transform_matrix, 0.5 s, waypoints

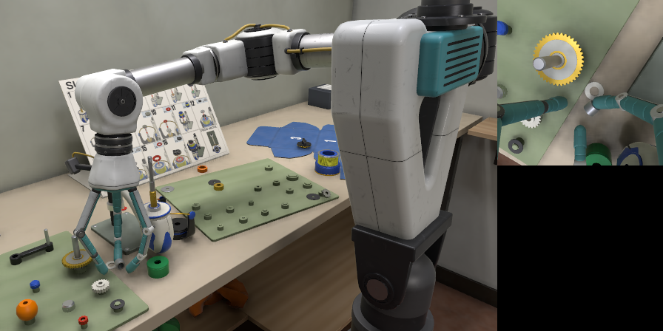R 408 236 19, -7 14 -99, -6 -99 -13, 35, tips 0 -24 199, 21 12 200, -20 12 200. Camera -204 550 486, 63 -67 -39, -73 -69 1
matrix: 0.996 -0.056 -0.071 0.408 -0.046 -0.989 0.138 0.236 -0.078 -0.134 -0.988 0.019; gripper: 0.035; thumb: 0.000 -0.024 0.199; index: 0.021 0.012 0.200; middle: -0.020 0.012 0.200

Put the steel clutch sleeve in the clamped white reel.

matrix: 0.996 -0.056 -0.071 0.399 -0.046 -0.989 0.138 0.239 -0.078 -0.134 -0.988 0.027; gripper: 0.036; middle: -0.021 0.012 0.200
